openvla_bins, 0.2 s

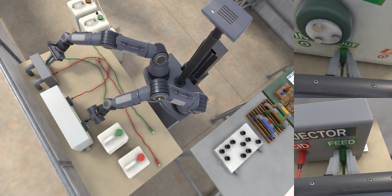R -661 -240 1232, -73 61 31, -58 -79 19, 13. L -381 148 1141, -78 50 38, -53 -84 2, 13. Base. Camera 1238, 15 -33 -93

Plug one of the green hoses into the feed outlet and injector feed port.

128 128 128 128 128 128 79 128 127 128 128 128 127 79 128 128 128
